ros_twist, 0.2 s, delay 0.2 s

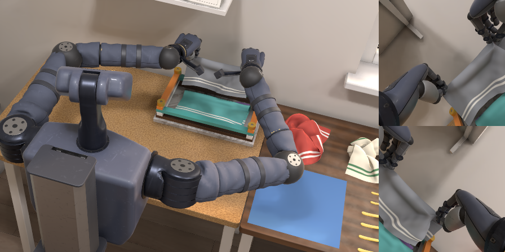R 711 -277 987, 56 0 -83, 81 22 55, 0, tips 15 33 123, 21 45 124, 5 43 124, -13 47 122, -28 49 110. L 709 -89 988, 56 0 -83, -80 25 -54, 0, tips 14 -40 122, 21 -46 124, 2 -46 125, -13 -47 122, -28 -49 110. Base. Camera -839 -427 2144, 71 15 -69, 28 -96 8

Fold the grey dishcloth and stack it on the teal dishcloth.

right_twist: {linear: {x: 0.013, y: -0.001, z: -0.011}, angular: {x: 0.00, y: 0.00, z: 0.00}}
right_gripper: {position: 0.000}
right_thumb: {thumb_x: 0.000, thumb_y: 0.000, thumb_z: 0.000}
right_index: {index_x: 0.000, index_y: 0.000, index_z: 0.000}
right_middle: {middle_x: 0.000, middle_y: 0.000, middle_z: 0.000}
right_ring: {ring_x: 0.000, ring_y: 0.000, ring_z: 0.000}
right_little: {little_x: 0.000, little_y: 0.000, little_z: 0.000}
left_twist: {linear: {x: 0.013, y: 0.000, z: -0.012}, angular: {x: 0.00, y: 0.00, z: 0.00}}
left_gripper: {position: 0.000}
left_thumb: {thumb_x: 0.000, thumb_y: 0.000, thumb_z: 0.000}
left_index: {index_x: 0.000, index_y: 0.000, index_z: 0.000}
left_middle: {middle_x: 0.000, middle_y: 0.000, middle_z: 0.000}
left_ring: {ring_x: 0.000, ring_y: 0.000, ring_z: 0.000}
left_little: {little_x: 0.000, little_y: 0.000, little_z: 0.000}
cmd_vel: {linear: {x: 0.000, y: 0.000}, angular: {z: 0.00}}
